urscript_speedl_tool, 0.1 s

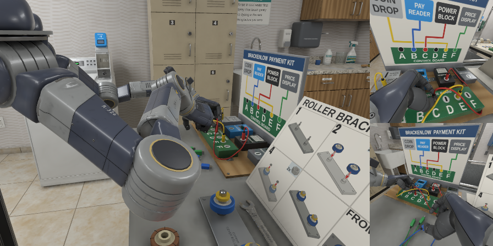R 32 287 740, -16 82 55, 96 0 28, 15, tips 15 26 124, 15 68 125, 7 44 74, -10 40 66, -21 39 60. L 130 347 921, 24 74 -63, -96 7 -29, 0, tips 17 -36 124, 16 -56 126, 7 -44 69, -10 -41 61, -21 -40 56. Base. Camera 426, 0 35 94, 100 0 0

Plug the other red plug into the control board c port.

speedl(in_tool([0.000, 0.000, 0.000, 0.00, 0.00, 0.00]), a=5) # right
rq_move(216) # right
set_thumb([0.000, 0.000, 0.000]) # right
set_index([0.000, 0.000, 0.000]) # right
set_middle([0.000, 0.000, 0.000]) # right
set_ring([0.000, 0.000, 0.000]) # right
set_little([0.000, 0.000, 0.000]) # right
speedl(in_tool([-0.003, 0.003, 0.002, 0.00, 0.00, 0.00]), a=5) # left
rq_move(254) # left
set_thumb([0.000, 0.000, 0.000]) # left
set_index([0.000, 0.000, 0.000]) # left
set_middle([0.000, 0.000, 0.000]) # left
set_ring([0.000, 0.000, 0.000]) # left
set_little([0.000, 0.000, 0.000]) # left
set_base([0.000, 0.000, 0.00])
